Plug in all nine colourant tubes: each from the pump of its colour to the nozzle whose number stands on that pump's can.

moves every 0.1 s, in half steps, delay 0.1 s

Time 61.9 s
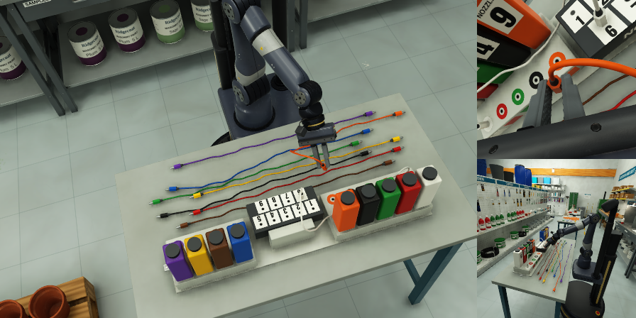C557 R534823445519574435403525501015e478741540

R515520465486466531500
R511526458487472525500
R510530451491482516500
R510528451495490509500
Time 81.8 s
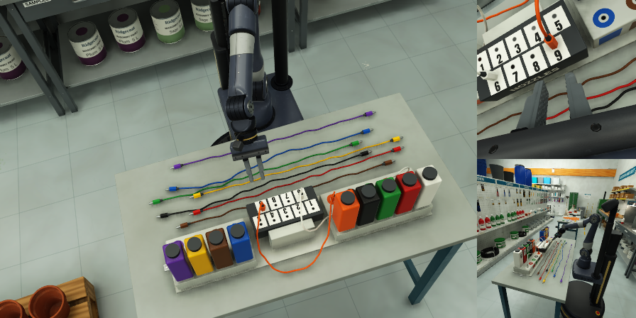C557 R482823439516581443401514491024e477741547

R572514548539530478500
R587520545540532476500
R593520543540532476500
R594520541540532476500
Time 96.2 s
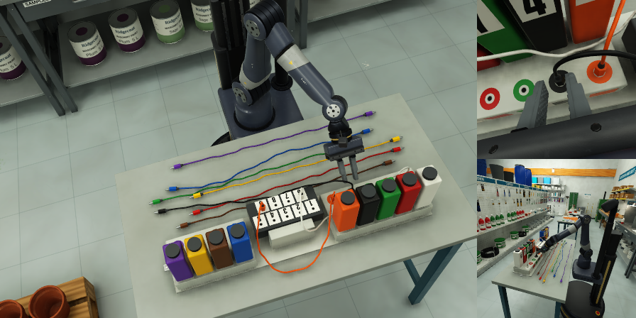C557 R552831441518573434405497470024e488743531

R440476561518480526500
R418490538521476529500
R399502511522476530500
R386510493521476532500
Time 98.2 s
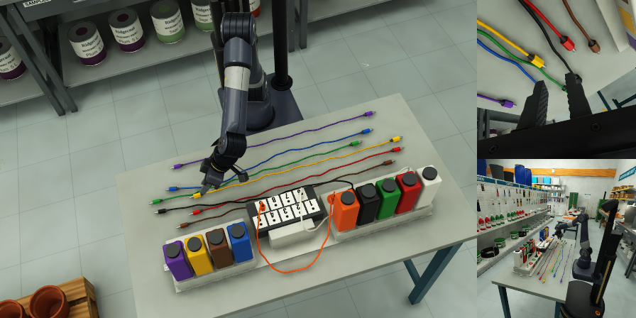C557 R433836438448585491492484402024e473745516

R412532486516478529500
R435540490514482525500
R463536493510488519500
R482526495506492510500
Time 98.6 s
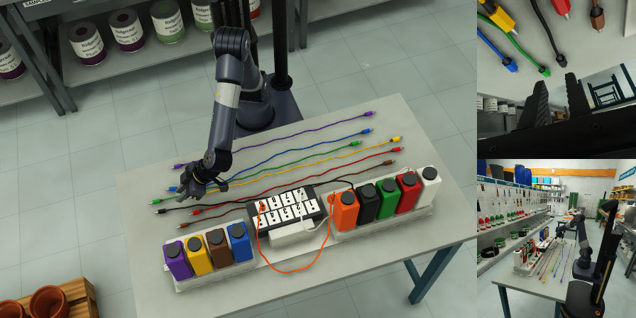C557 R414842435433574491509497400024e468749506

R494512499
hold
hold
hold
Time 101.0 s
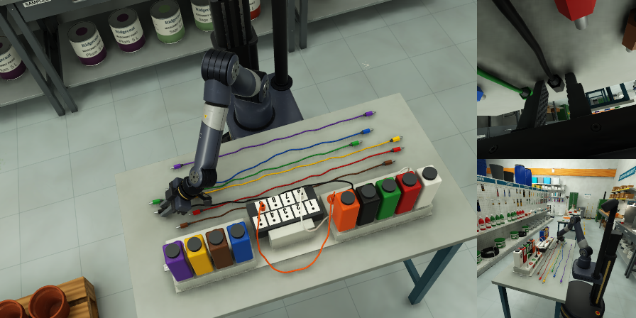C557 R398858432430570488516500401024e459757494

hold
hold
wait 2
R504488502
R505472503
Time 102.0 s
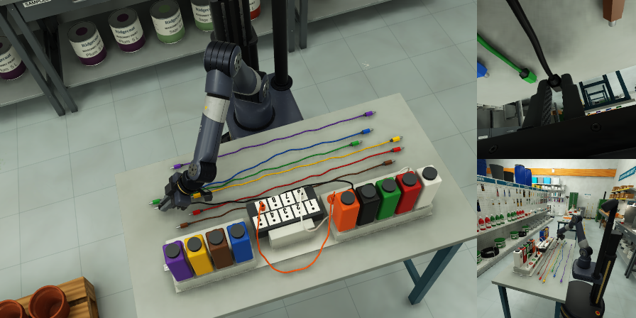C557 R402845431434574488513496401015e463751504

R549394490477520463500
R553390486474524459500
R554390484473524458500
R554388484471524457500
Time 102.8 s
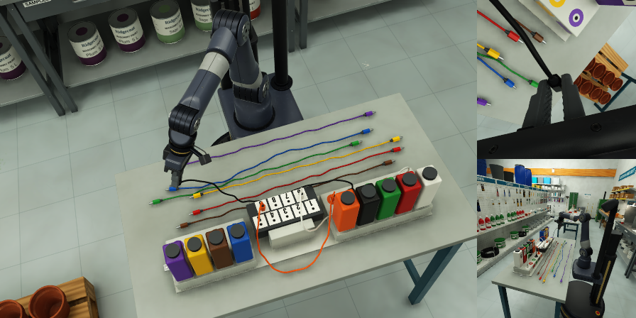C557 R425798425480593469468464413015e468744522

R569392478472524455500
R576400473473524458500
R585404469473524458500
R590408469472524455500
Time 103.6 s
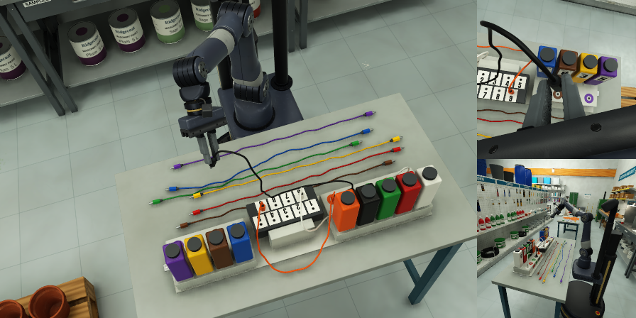C557 R461754413518572433418473449015e473742528

R585408469471524457500
R585414469473522458500
R580442461478518465500
R573478453482514474500
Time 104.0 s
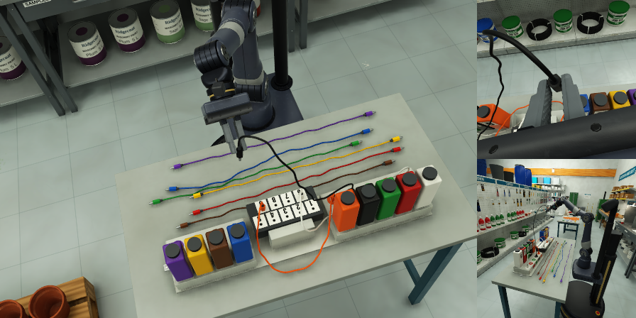C557 R480735406524550417406492468015e475742530

R563526443490508485500
R558562436495502493500
R550584434499500497500
R547594439504500502500
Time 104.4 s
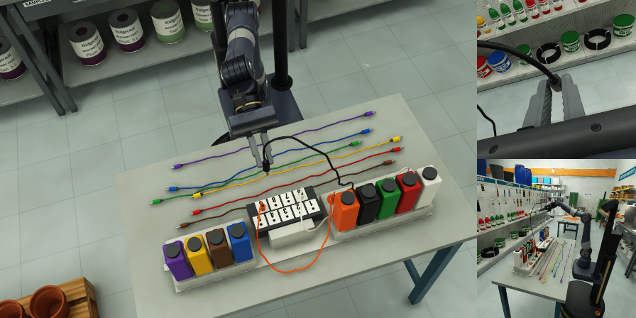C557 R494743393525542413404500473015e477743523

R535606455513500505500
R521616473524500506500
R507622495534500509500
R500628509540500510500
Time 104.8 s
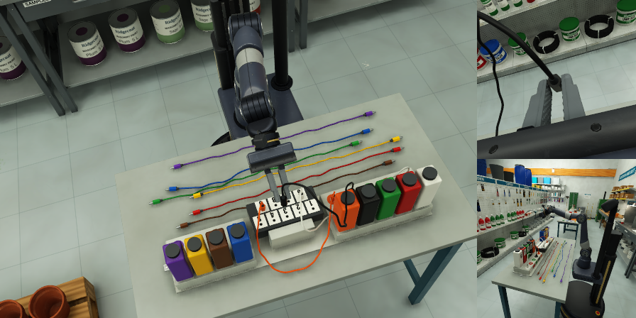C557 R500767384523554419404500473015e479746514

R493620521540504510500
R490610535534510509500
R486584560519522506500
R482556584505536503500
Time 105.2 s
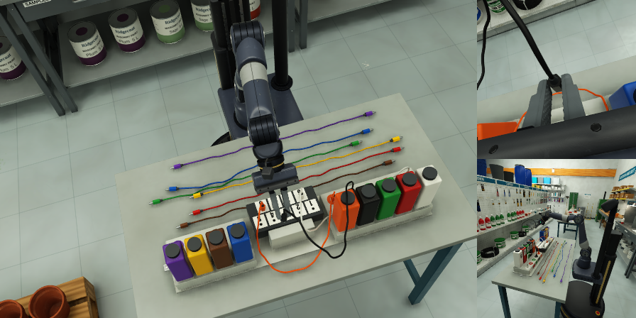C557 R499793390514575435402500479015e480746513

R480538600495542502500
R480538605491542500500
R486554590491534500500
R491572563494524499500
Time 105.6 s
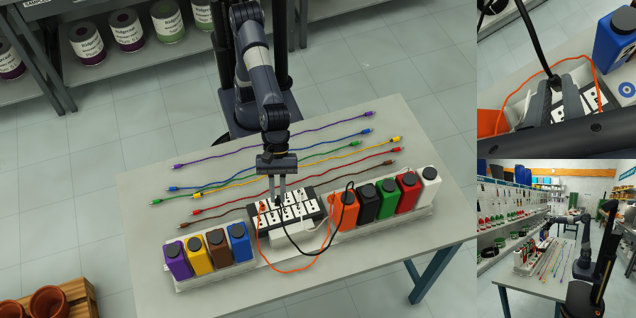C557 R495802411494572431400499509015e479742532

R495578527
R496576495
R494562474
R492542464
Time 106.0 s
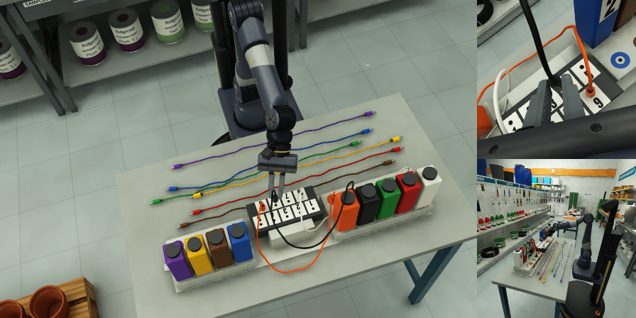C557 R494819414489571430401500516015e480742527

R493522471
R496510482
R498500492
hold
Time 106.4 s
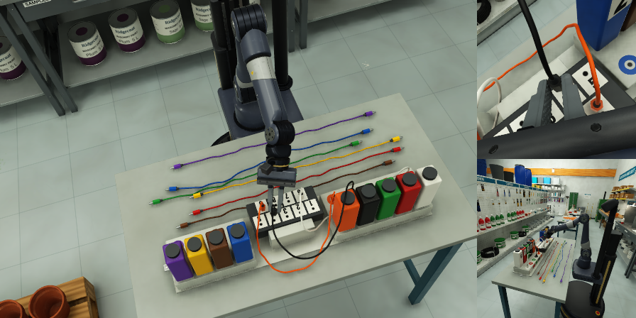C557 R493823409489571430401500516015e481743522

hold
hold
R497512501
R496524503500502500500
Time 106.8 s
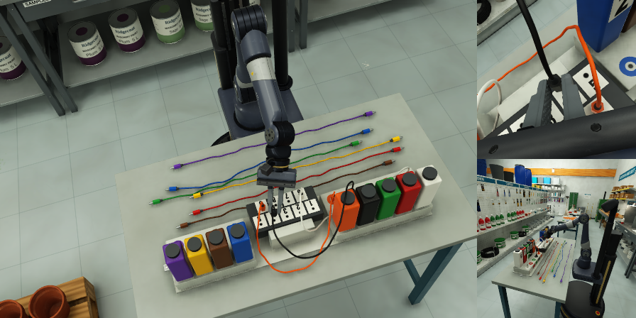C557 R493823409489571430401500516015e481744522

R497530501
R497528501
R497524501
R497516501
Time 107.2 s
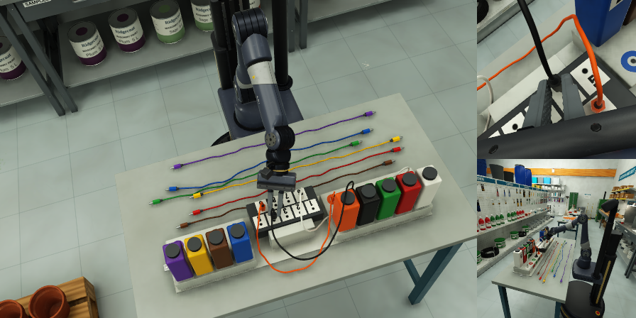C557 R492829409488571430401500517015e482744519

R499506502
hold
hold
R499510502
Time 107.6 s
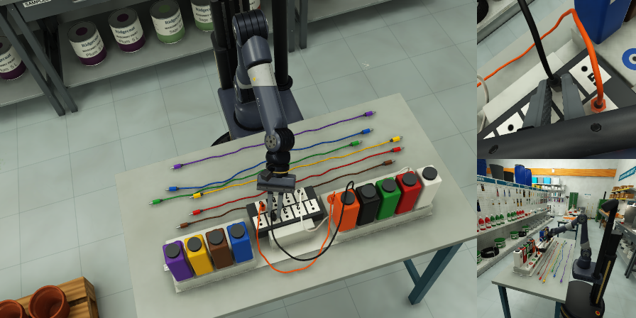C557 R492831409488570430401500517015e482744518

R499518502
R498528504
R500534504
R500542504
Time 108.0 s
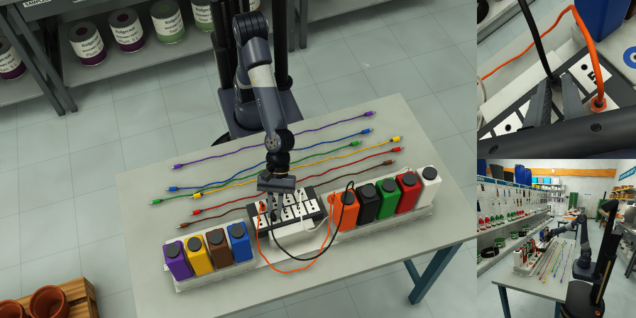C557 R492833409488570429401500517015e482745517

R499546506
R499542506
hold
R500532504
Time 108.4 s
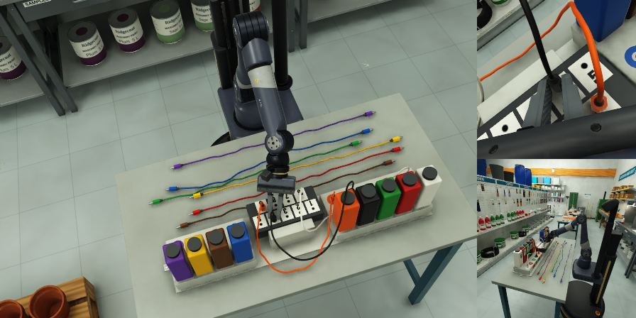C557 R492834409488567427401501517015e483745517

R500520504
R499510502
R499500502
R500498500
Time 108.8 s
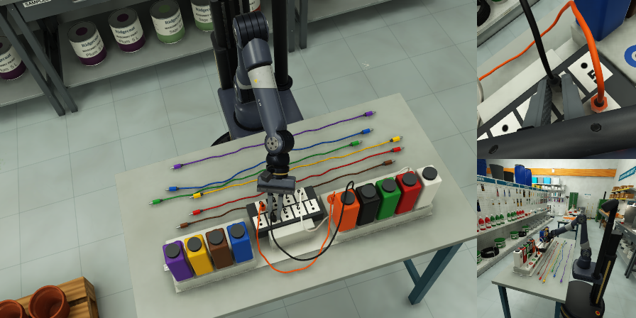C557 R492834409488570429401500517015e483745517

hold
hold
R501498503500500500510
R501498503500500500509
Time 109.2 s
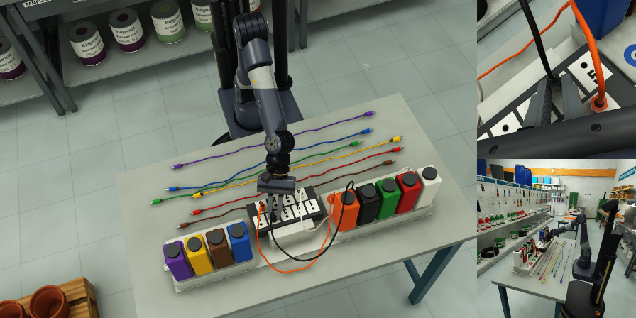C557 R492834409488571430401500517015e483745517

hold
hold
R498496504
R500490509
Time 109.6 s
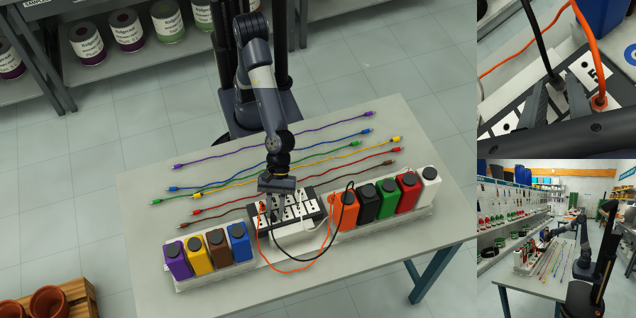C557 R492834409488571430401500517024e483745517

R501480523501500498500
R501468539502502496500
R498462558508508493500
R496460575515512485500
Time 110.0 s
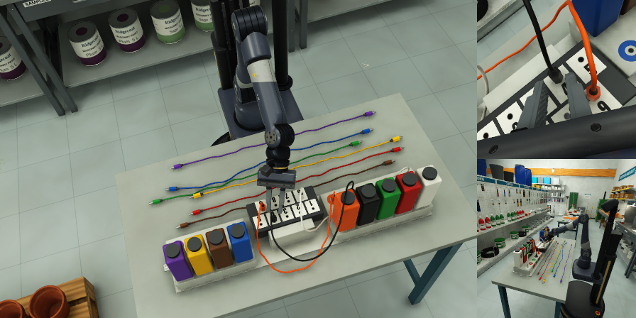C557 R493829415488572431402501518024e480743527

R505470584523518478500
R523484583528522474500
R553500574530524471500
R581512564532524470500
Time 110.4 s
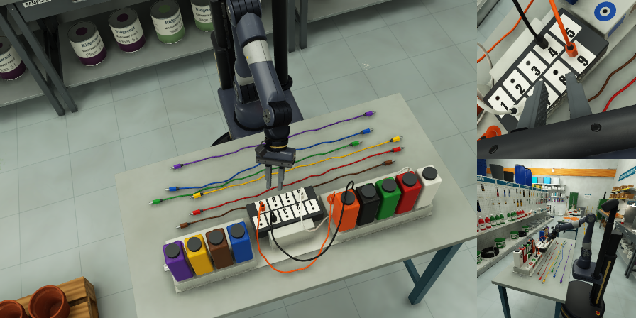C557 R496823433493584446406513533024e478741539

R600520559532524470500
R610522557533526468500
R613522556533526468500
R614522555533526468500
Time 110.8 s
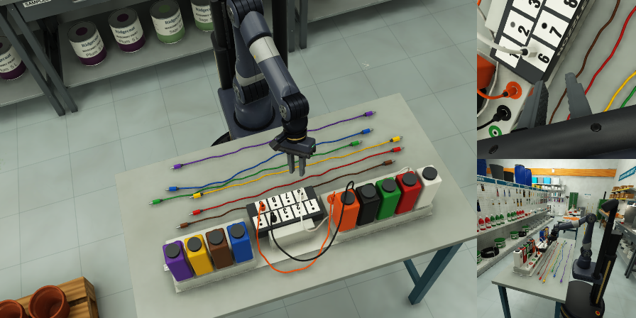C557 R518827446506594468419523554024e480742534

R614520555533526468500
R615520557533526468500
R615518556532526465500
R615518556532526465500
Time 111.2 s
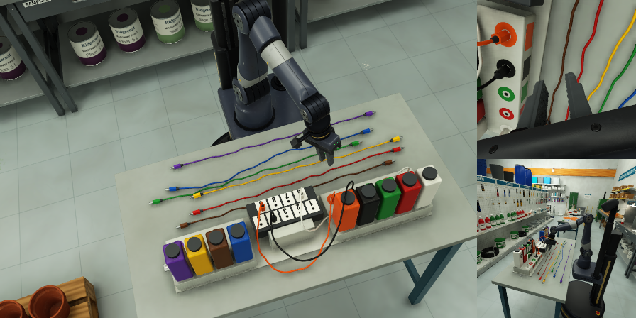C557 R539831457521597486434525571024e484742530

R614516555533526468500
R615516553533526468500
R611518551531526467500
R609522550531526467500
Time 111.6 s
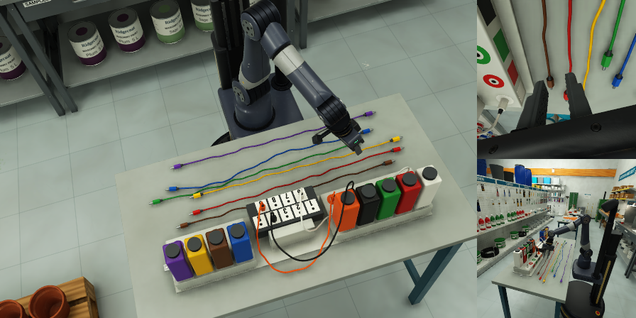C557 R568835470546589504458517589024e493745523

R594528541531524469500
R574540531529522472500
R551542519523518478500
R527536508515512485500
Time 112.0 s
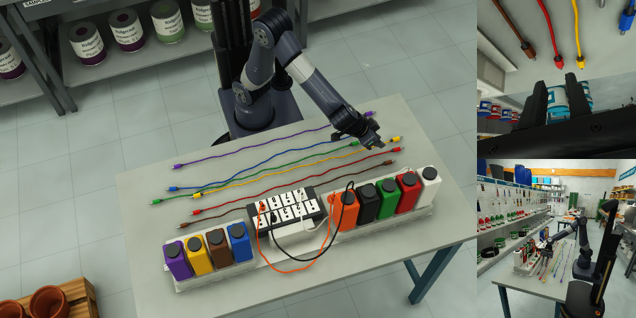C557 R586842478564575513476504597024e501748517

R510524503507508490500
hold
R498502499
R498500499
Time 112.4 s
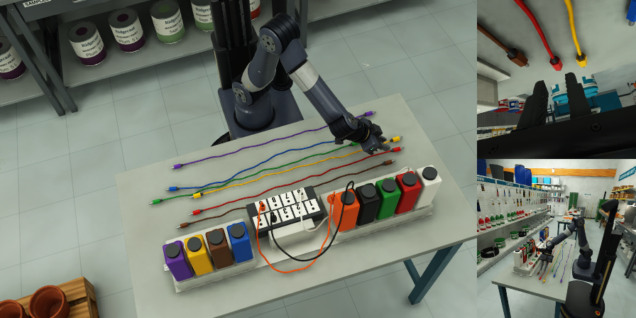C557 R589846479569571514481500598024e503749515

hold
R504504502
R513512505500498500500
R526522507500496500500
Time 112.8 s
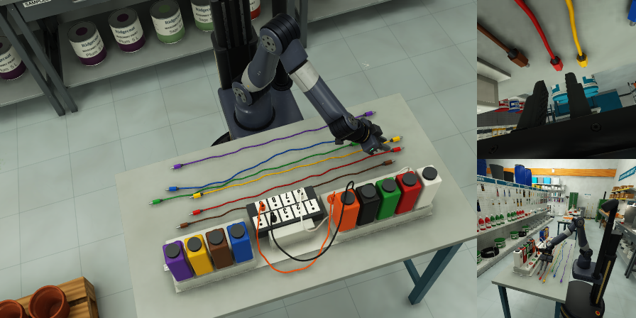C557 R590847479569571514480500598024e505750514

R538534509500496500500
R539538507
R530534507501498498500
R518524505
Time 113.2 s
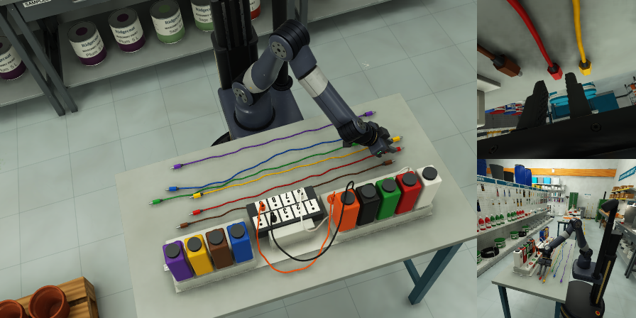C557 R598854481569571515478500598024e512755510

R509518505
R504510502500500500500
hold
hold
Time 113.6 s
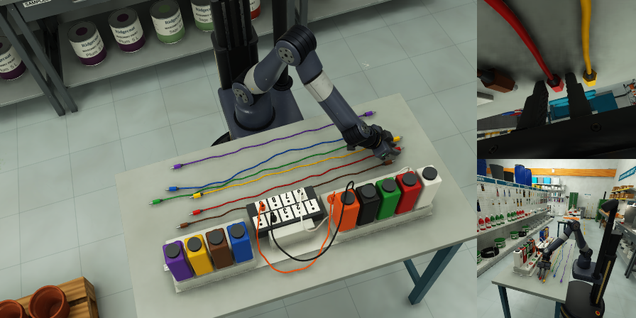C557 R600858481569571516478500597024e515756509

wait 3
R497498501
hold
hold
R497498501500500500476
hold
hold
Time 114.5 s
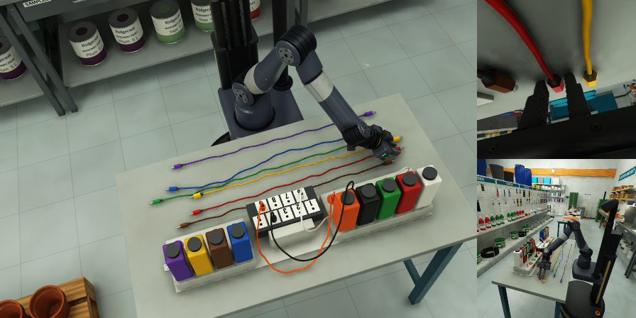C557 R600858481569571516478500597018e515756509

hold
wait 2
R496486500
R492472498
R488456496496496503500
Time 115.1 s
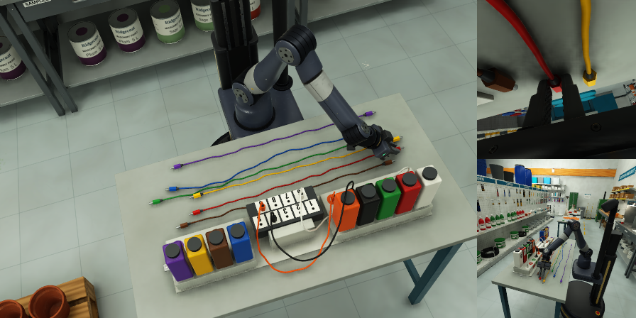C557 R600856481569571516478500597015e513755510

R487446495490492506500
R483444493481484510500
R482450490474476515500
R483458486466472520500
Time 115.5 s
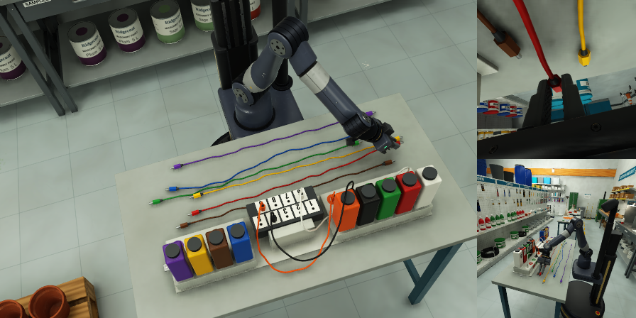C557 R597847480565575515471506595015e508751514

R483462486463470523500
R481464485463468523500
R482464483463466523500
R482462483460466524500
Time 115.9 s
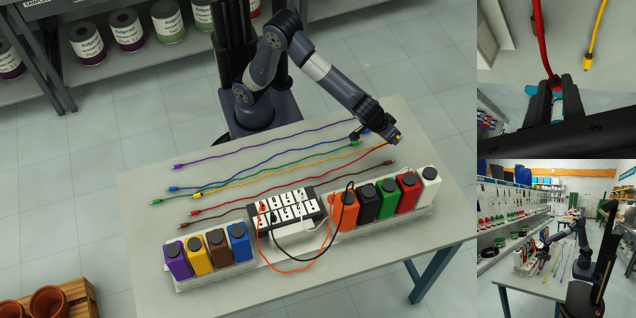C557 R593838477549587506448524582015e505749519

R482462483460466524500
R481464481460468524500
R478466477461468522500
R476472473461466522500
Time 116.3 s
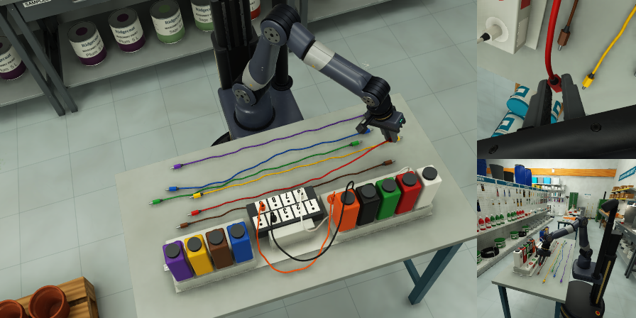C557 R589829472532594486423534553015e503747524

R473476470463466523500
R471482466462468525500
R469484465460468524500
R472488464461468522500
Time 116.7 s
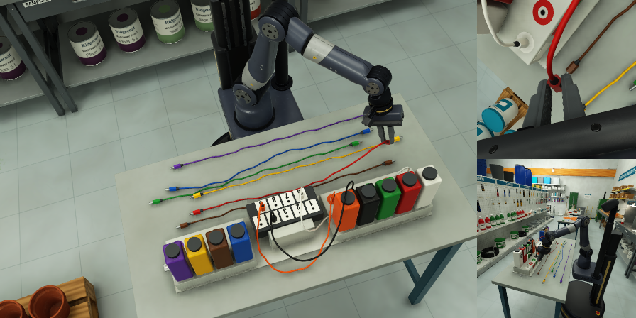C557 R584825465521591466407530522015e502746527

R477490463461468522500
R487498461463468523500
R496508461463468523500
R504516459466470520500
